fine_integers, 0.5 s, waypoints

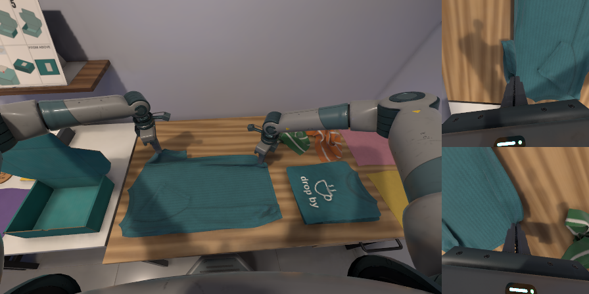R 594 -225 862, 1 0 -100, 76 -65 0, 3. L 618 255 951, 1 0 -100, -97 -24 -1, 2. Base. Head -3 52. Camera 132 -3 1581, 61 -3 -79, -5 -100 0
59358,-22526,86233,28490,13190,112,303,61757,25510,95128,-24619,19374,-166,173,0,0,0,-500,9061

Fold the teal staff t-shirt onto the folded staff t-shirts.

57328,-22561,87113,28499,13215,73,50,55675,25248,98881,-24672,19413,-39,0,14,2,0,-492,9054
